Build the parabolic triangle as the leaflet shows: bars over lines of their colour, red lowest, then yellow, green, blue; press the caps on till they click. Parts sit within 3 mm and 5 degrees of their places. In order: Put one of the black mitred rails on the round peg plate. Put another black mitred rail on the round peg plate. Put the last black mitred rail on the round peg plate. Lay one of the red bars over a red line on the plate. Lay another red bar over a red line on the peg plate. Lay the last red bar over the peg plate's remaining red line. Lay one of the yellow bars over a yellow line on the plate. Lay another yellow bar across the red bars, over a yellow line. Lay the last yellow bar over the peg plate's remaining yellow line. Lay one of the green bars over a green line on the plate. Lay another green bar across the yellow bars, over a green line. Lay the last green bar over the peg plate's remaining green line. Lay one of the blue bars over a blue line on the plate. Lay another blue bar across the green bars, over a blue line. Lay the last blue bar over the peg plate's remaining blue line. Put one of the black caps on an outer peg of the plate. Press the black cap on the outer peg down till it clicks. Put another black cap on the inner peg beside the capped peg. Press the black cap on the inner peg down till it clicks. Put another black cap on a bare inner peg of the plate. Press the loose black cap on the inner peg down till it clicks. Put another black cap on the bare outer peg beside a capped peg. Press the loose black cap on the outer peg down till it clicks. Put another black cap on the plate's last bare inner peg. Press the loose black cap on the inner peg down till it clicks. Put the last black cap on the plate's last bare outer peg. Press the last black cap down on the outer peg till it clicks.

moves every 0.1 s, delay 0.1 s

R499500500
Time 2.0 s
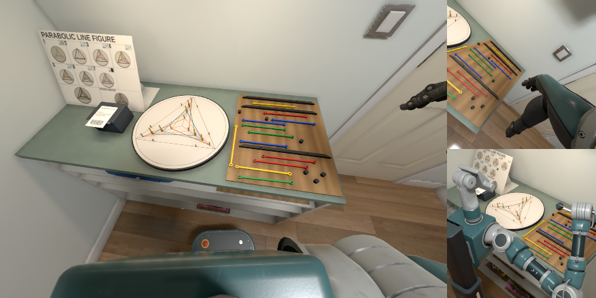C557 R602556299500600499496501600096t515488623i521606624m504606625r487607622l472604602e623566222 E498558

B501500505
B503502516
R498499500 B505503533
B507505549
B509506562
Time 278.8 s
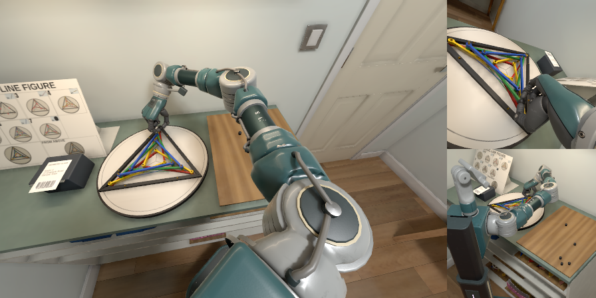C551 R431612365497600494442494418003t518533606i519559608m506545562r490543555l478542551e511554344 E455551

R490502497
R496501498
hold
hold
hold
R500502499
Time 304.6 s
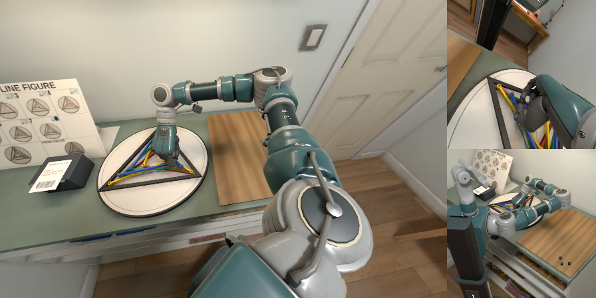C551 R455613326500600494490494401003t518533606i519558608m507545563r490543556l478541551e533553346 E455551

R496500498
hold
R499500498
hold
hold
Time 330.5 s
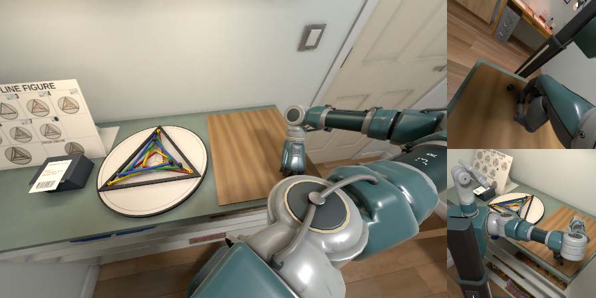C551 R562625320499600494491494401003t518533607i519558608m506543569r490540562l479539556e606545290 E455551

R499487499
R499489499m500500497r500501497l500501498
R499493499
hold
Rm500501498r499501499l500501498
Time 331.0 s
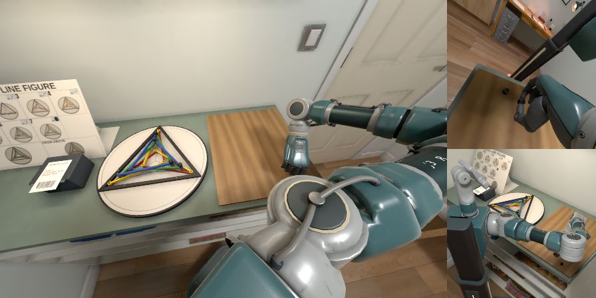C551 R562619319499600494491494401003t518533607i519558608m506544565r490541558l479541553e607544288 E455551

hold
R498500500
R490497500m500501499r500501499
R479495500
R462493500
R449493500
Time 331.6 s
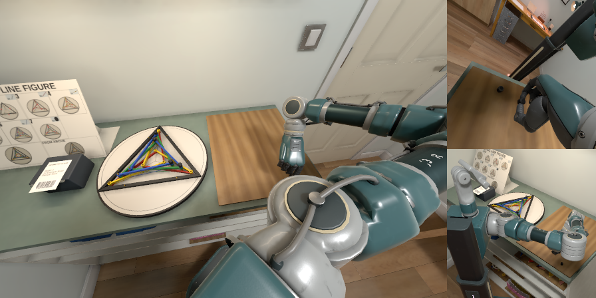C551 R557618319499600494491494401004t518533607i519558608m506545563r490542556l478542551e606544290 E455551

R442493500
R442494500
R442494500
R443494500
R442494499
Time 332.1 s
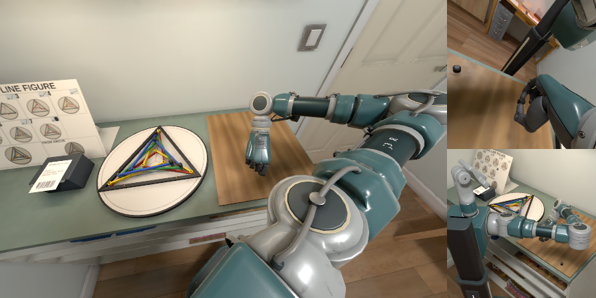C551 R529615319500600494491494401004t518533607i519558608m506545563r490542556l478542551e597549309 E455551

R443495499
R443495499
R443495500
R443495499e455507533
R443495499
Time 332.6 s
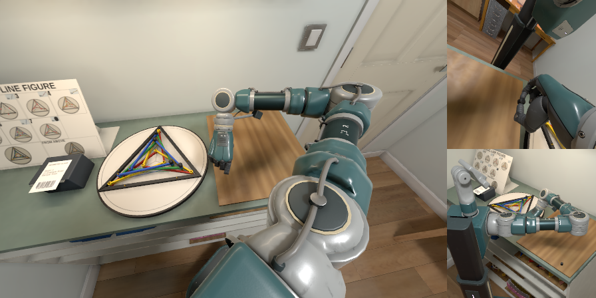C551 R500612319500600494491494401004t518533607i519558608m506545563r490542556l478542551e578556329 E455551

R444495499500500501500
R444496499
R444496499
R444496499500500500500e448503515
R444497499e445500512
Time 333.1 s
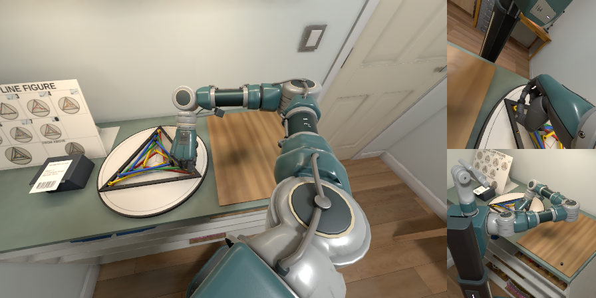C551 R471611319500600493491493401004t518533607i519558608m506545563r490542556l478542551e552559342 E455551

R444499499
R444501498
R444502499
R444504499
R444504499e445503492
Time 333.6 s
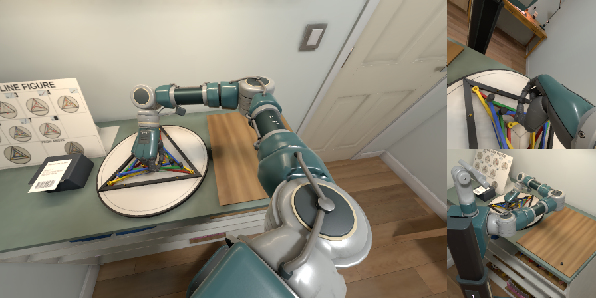C551 R442610319500600492491492401004t518533607i519558608m506545563r490542556l478542551e524560346 E455551

R444504499e445501488
R448505499e448502485
R460506499e459502486
R474504499
R488502500
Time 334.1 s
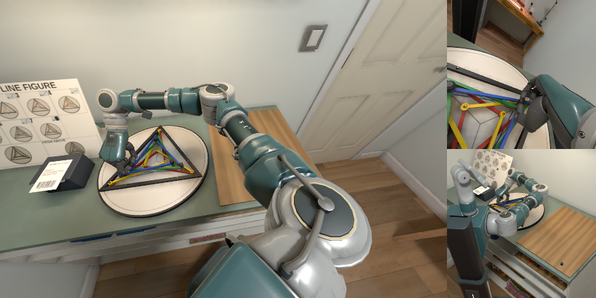C551 R417613319500600492491492401004t518533607i519558608m506545563r490542556l478542551e497561340 E455551

R496501499
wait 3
R500500499
hold
R500501500
R501502500
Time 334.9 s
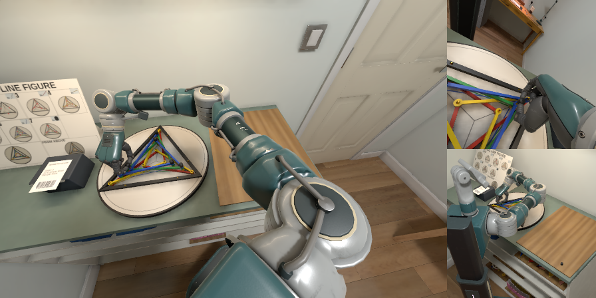C551 R415614319500600492491492401004t518533607i519558608m506545563r490542556l478542551e494562338 E455551

R501503499
R501503499
R500504499
R500504499
R500505498
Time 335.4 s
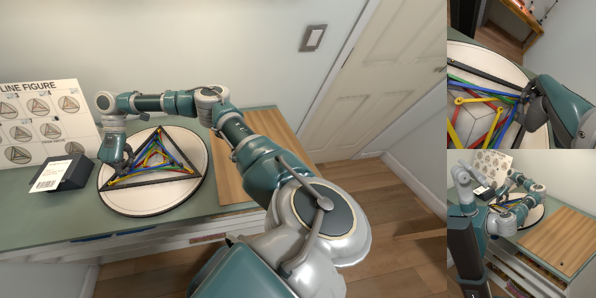C551 R415616320500600492491492401004t518533607i519558608m506545563r490542556l478542551e494562338 E455551

R500504499
hold
hold
Rt500502499i500495498
Rt500501499i500498499
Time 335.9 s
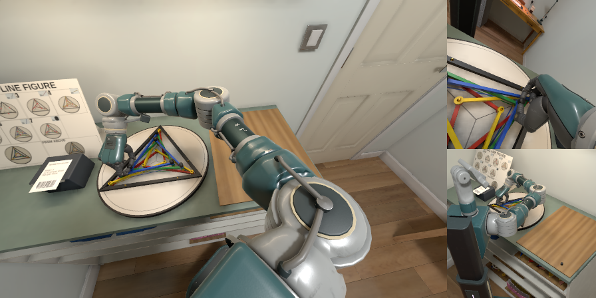C551 R415617320500600492491492401004t518533606i519558609m506545563r490542556l478542551e493563338 E455551

Rt500499500i500501500
Rt500498500
Rt500497500i500502499
Rt500497501i500502500
Rt500495500i500507499m500499502r500499501l500499501
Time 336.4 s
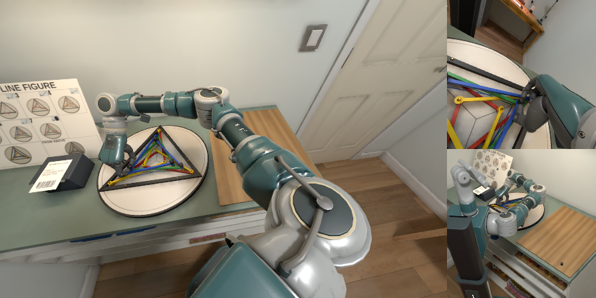C551 R415617320500600492491492401007t518531606i519560608m506545563r490542556l478542551e493563338 E455551

Ri499507500m500499505r500497503
Rt500498499i499505499m500499506r500498506l500499504
Rt499500500i499501500m500500506l500499503
Rm500500506l501499506
R501494498m500499505r500500502
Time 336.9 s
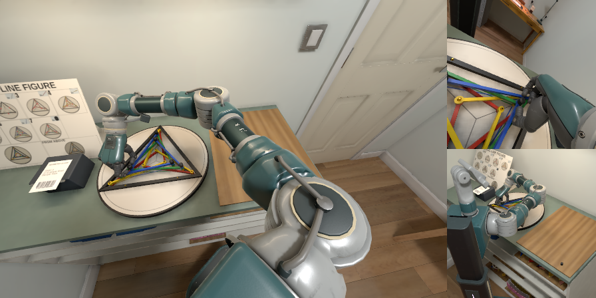C551 R415617320500600492491492401014t518527606i518567608m506544570r490540562l478540554e493563338 E455551

R501489498r500500502l500500503
R500486497m500500502r500500502l500500502
R500488495499500500500r500500502
R500491492497500500500r500500502
R500495490496500500500
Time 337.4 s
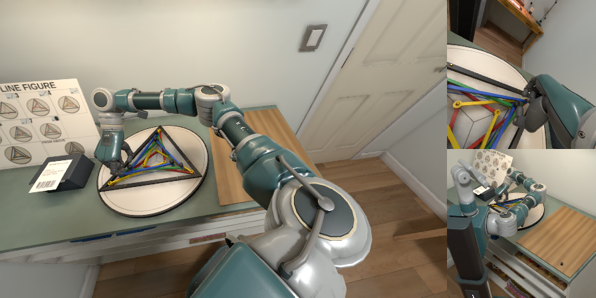C551 R415612319500600491491491401013t517527607i517567608m506544574r490540565l478539559e494562338 E455551

R500499489496500500500
R499503490496500501500
R500506493
R500508497
R500509499
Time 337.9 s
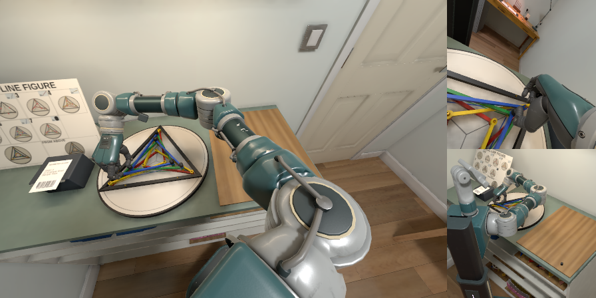C551 R415613315499599485491485401013t517527606i517567608m506544574r490540566l478539559e494564338 E455551

R500513499
R500512498t501499502
R500511498
hold
Rt501497504
R501509497499500499500t501496505
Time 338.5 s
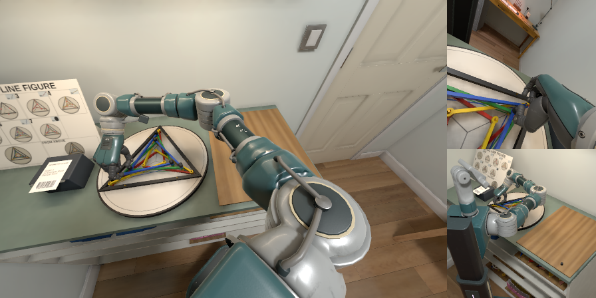C551 R414614316498599486491486401010t517530603i517567608m506544574r490540566l478539559e493565338 E455551

R501505497t501495506e500499500
R501500497
R501492497t500495506
R503486498t500495505
R510486499t500498502
R522492498t500502498
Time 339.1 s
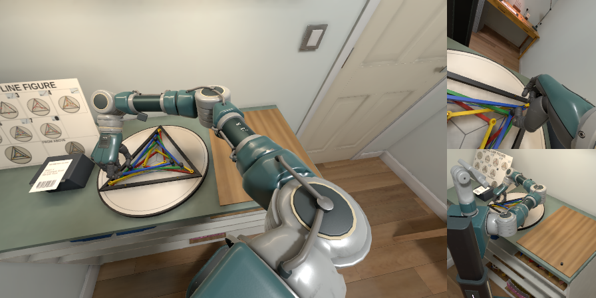C551 R415611315499599486491486401015t518525609i517567608m506544574r490540566l478539559e494562339 E455551

R538497498t500503497
R551499498501500500500e550500514
R558500498e557496513
R559500497
R559501498500500499500
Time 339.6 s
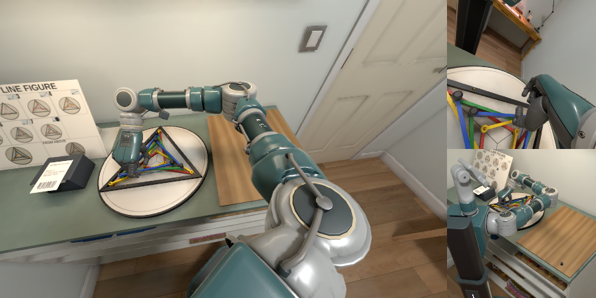C551 R435609315498599487491487401013t518527607i517567608m506544574r490540566l478539559e515562344 E455551

R558501498501500499500
R558502498
R559503498
R559503499e557495488
R559504498501500499500e556492484
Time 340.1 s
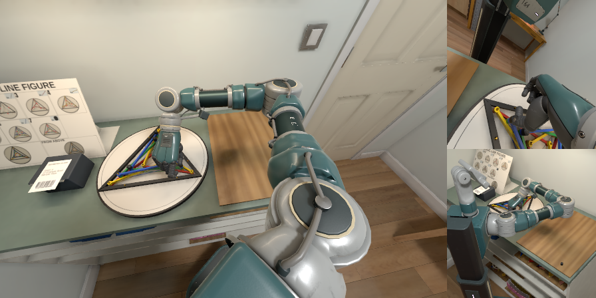C551 R465609314499599488491488401013t518527607i517567608m506544574r490540566l478539559e545560344 E455551

R558504498e555491480
R558505498
R559505499501500500500
R559505498
R559505498
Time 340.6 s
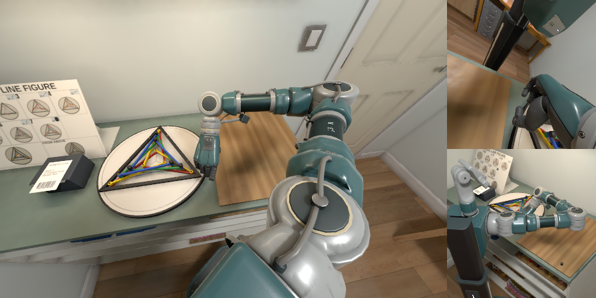C551 R495613314498600490490490401013t518527607i517567608m506544574r490540566l478539559e573557333 E455551

R558505498501499499500
R558505498
R558506498501500499500e537487456
R559506498e532488455
R559506498501500499500e528488454
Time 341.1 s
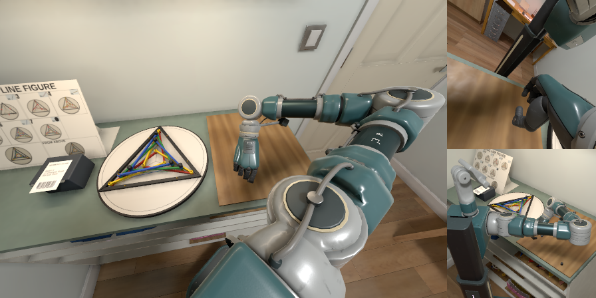C551 R525615314498600492491492401013t518527607i517567608m506544574r490540566l478539559e595550312 E455551

R559506499e523486456
R559507499501500499500e519487458
R558507499
R554508499501499499500
R543507499501499499500
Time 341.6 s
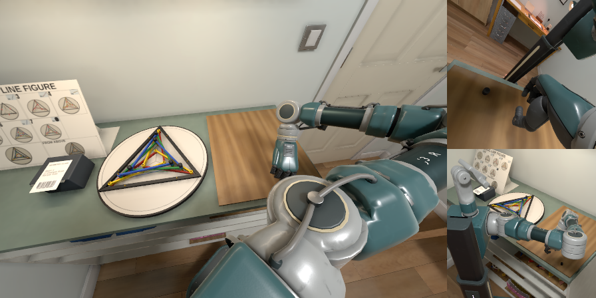C551 R555619314498600493490493401013t518527607i517567608m506544574r490540566l478539559e606543289 E455551

R528506499
R513504500
hold
hold
R499499500
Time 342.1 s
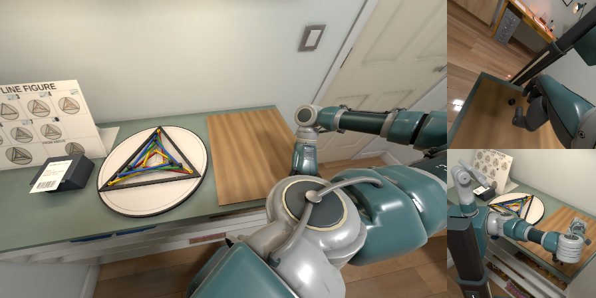C551 R568621314499600494491494401013t518527607i517567608m506544574r490540566l478539559e608541282 E455551

R500500500
R505506499
R509512498
R508514498
R503512499
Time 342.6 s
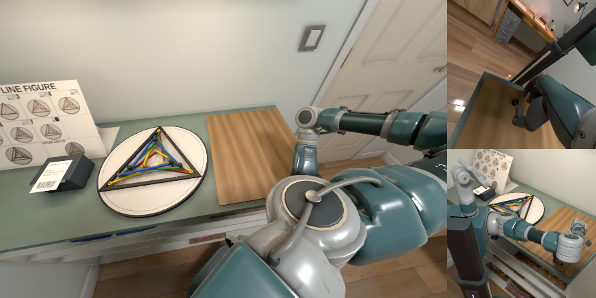C551 R570624314499600494491494401013t518527607i517567608m506544574r490540566l478539559e608540282 E455551

R499509500
R499507500
hold
hold
hold
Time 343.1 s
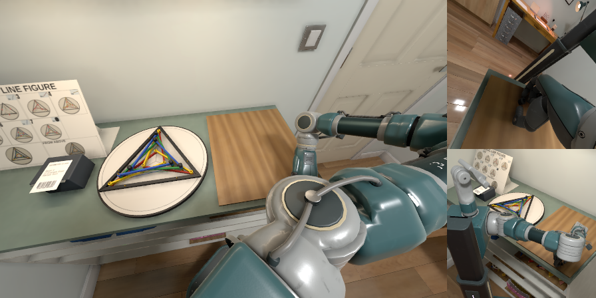C551 R571628314499600494491494401013t518527606i517567608m506544574r490540566l478539559e608541284 E455551

Rt500503501i500495500
hold
Rt500503500i501495499
Rt500504500i501494500
hold
Rt500504500i500495500
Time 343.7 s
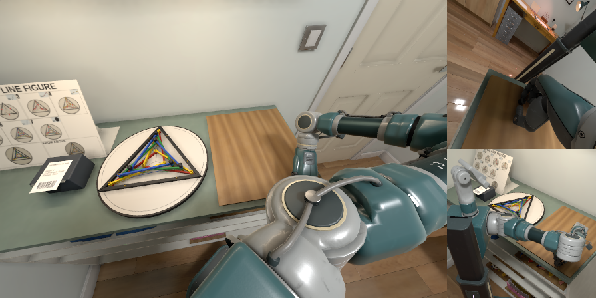C551 R571628314499600495491495401008t517529606i518561608m506544574r490540566l478539559e608541284 E455551

Rt500504500i500495500
Rt501500500i500499499
Rt501502499i501497498m500500498r500500499l501500499
Rt501503498i501496497m500500497r500500497l501500497
R499500499m500500497
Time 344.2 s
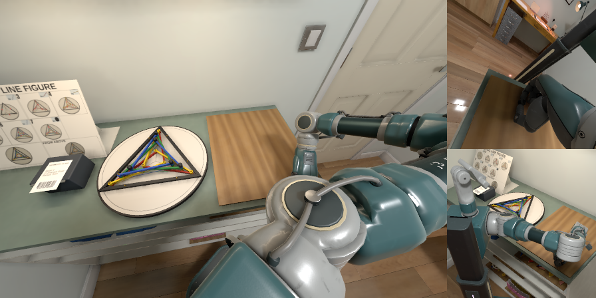C551 R571628314499600494491494401005t517531606i518558608m506544574r490540565l479539559e608541284 E455551

R499497499t500503499i501494498m500500497r500500497
R499493499m500500497r500500497l500500498e501502497
R499490499m500500497l500500498e501502496
R499488499m500500497r500500497l500501498
R499486499
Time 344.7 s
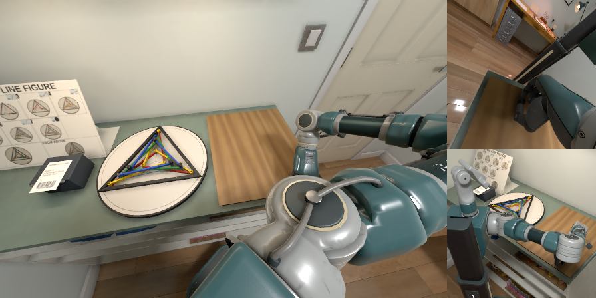C551 R571626314499600494491494401003t518533606i519558609m506544569r490540561l479540555e608541282 E455551

R499486499m500500497r500501497l500501498
R499487500
R499491500m500500497l500501498
hold
Rm500501498r500501499l500501498
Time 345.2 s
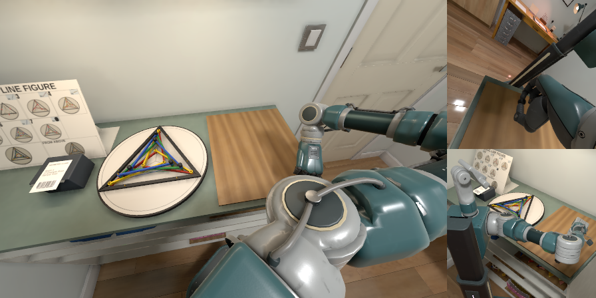C551 R571619314499600494491494401003t518533606i519558609m507544565r490541557l478541552e609540280 E455551

hold
hold
R489497500r499502499
R477495500
R460494500
R448494500
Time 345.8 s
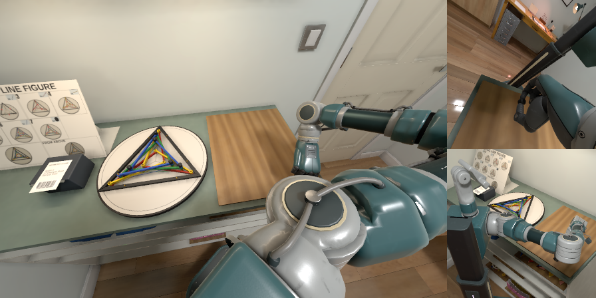C551 R567618314499600494491494401003t518533606i519558609m506545563r490543556l478542551e608540282 E455551

R441493500
R440494500
R440495500
R440495500
R441495500
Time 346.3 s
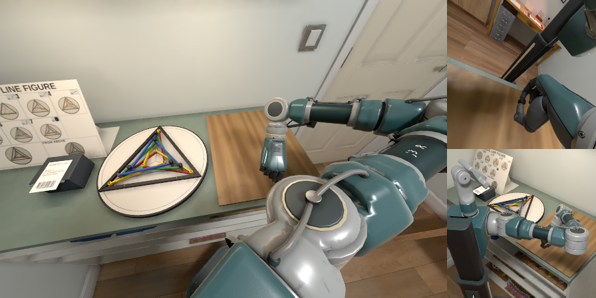C551 R539615314500600494491494401003t518533606i519558609m507545563r490543556l478542550e602545300 E455551

R441495499
R441496500
R440496500
R441496499499501501500
R441496499
